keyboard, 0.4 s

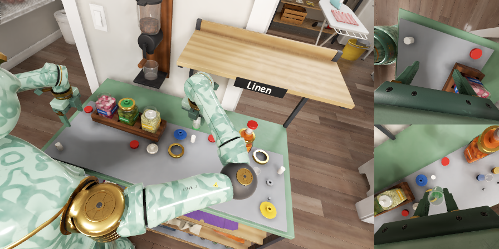R 105 582 532, 13 96 23, 88 0 -48, 33. L -412 675 586, 0 100 0, 20 0 98, 84. Base. Camera 802, 8 75 65, 99 -11 0

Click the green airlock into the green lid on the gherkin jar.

R> a103 r9 w45 q3 x10
